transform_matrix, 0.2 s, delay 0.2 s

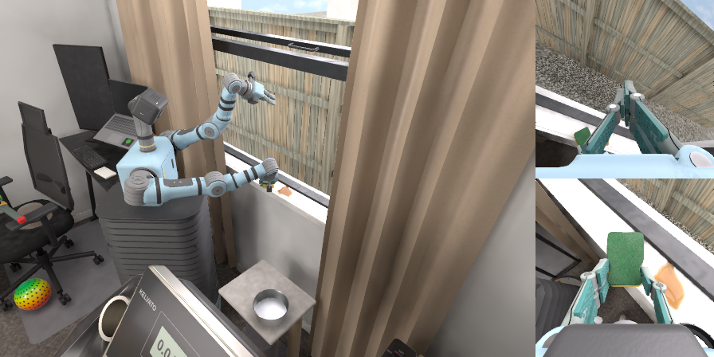R 522 135 911, -5 67 -74, 100 6 -1, 49. L 533 183 1305, 65 60 -47, 76 -47 45, 0. Camera 547 -1195 1758, -2 85 -53, 100 2 1
right matrix: -0.034 0.998 -0.048 0.522 0.743 0.057 0.666 0.135 0.668 -0.013 -0.744 0.911; gripper: 0.049
left matrix: -0.054 0.759 0.648 0.533 0.651 -0.466 0.599 0.183 0.757 0.455 -0.470 1.305; gripper: 0.000

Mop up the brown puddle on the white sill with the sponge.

right matrix: -0.040 0.999 -0.034 0.525 0.743 0.053 0.667 0.135 0.668 0.001 -0.744 0.912; gripper: 0.048
left matrix: -0.053 0.759 0.648 0.533 0.651 -0.466 0.599 0.181 0.757 0.454 -0.470 1.306
